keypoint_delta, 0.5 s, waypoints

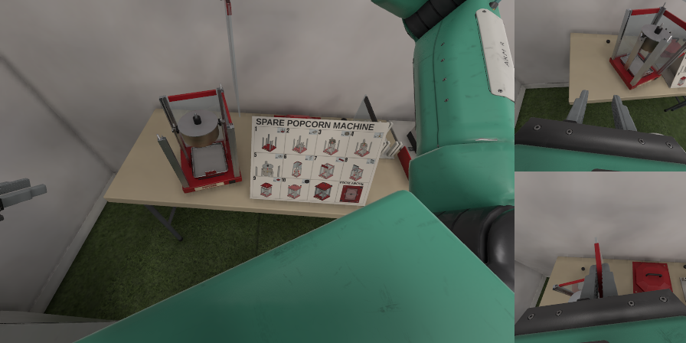R -68 124 556, -12 62 78, 99 -1 16, 8. L -507 389 238, 26 58 78, 95 1 -32, 40. Base. Head -24 54. Camera 678, 0 81 59, 100 0 0

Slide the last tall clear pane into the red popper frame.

R314490470493500497477500497 L500500500 B500500500
